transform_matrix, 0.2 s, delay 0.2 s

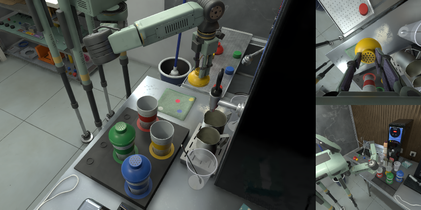R 663 26 998, 0 1 -100, 94 -35 0, 36. Base. Camera 980 -653 1578, -42 54 -73, 79 61 0
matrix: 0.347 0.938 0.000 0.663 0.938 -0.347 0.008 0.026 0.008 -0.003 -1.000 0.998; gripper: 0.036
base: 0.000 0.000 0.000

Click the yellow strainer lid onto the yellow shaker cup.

matrix: 0.347 0.938 -0.001 0.673 0.938 -0.347 0.003 -0.085 0.002 -0.002 -1.000 1.013; gripper: 0.000
